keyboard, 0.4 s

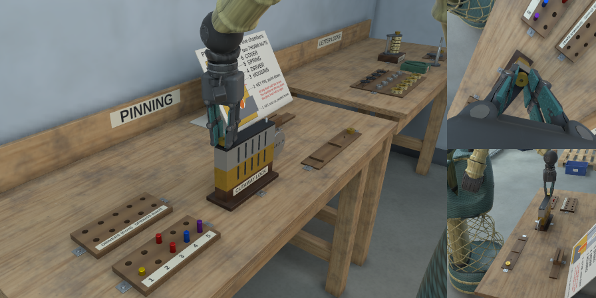R -2 382 797, 1 100 0, -93 1 37, 21. Camera 564, 0 46 89, 100 1 0

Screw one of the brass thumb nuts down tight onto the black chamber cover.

> z17
